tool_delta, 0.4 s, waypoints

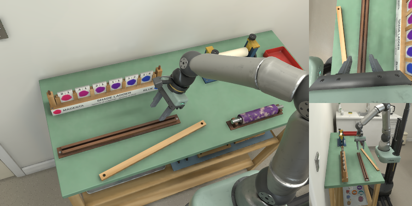R 93 824 514, -36 91 -19, -48 0 88, 50. Base. Camera 940, 8 83 55, 100 -10 0

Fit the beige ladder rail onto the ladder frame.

R506419547502500495500 B500500500
